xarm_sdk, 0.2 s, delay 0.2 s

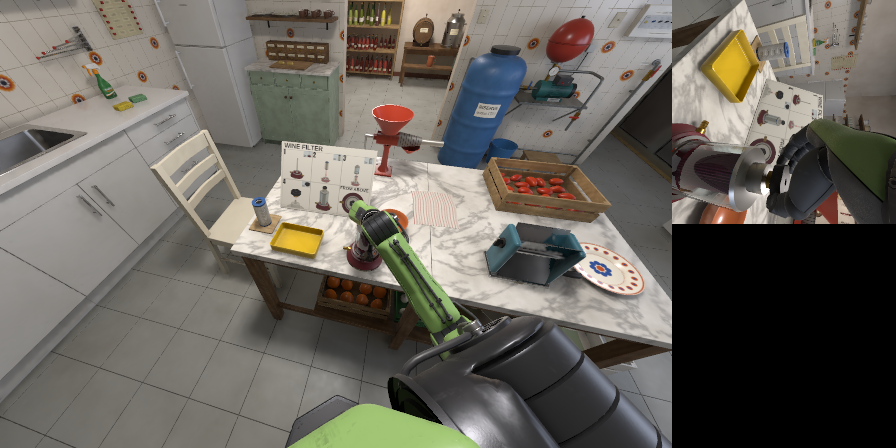R 546 -367 1022, 30 -69 -66, 92 40 0, 35, tips 17 22 124, 24 72 125, 6 73 126, -10 42 57. Base. Camera 121 -35 1566, 61 -30 -74, -44 -90 0
arm.set_servo_cartesian([546.4, -366.6, 1022.0, 179.7, 48.4, 113.2])
arm.set_gripper_position(312)
arm.move_thumb(16.8, 21.9, 124.5)
arm.move_index(23.7, 71.8, 125.2)
arm.move_middle(6.1, 72.5, 125.9)
arm.move_ring(-9.9, 41.5, 56.7)
base.move(0.0, 0.0, 0.0)

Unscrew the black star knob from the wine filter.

arm.set_servo_cartesian([548.0, -368.8, 1022.3, 179.4, 32.7, 94.3])
arm.set_gripper_position(389)
arm.move_thumb(17.1, 16.1, 124.4)
arm.move_index(24.0, 76.5, 125.1)
arm.move_middle(6.1, 77.2, 126.0)
arm.move_ring(-9.8, 41.1, 58.1)
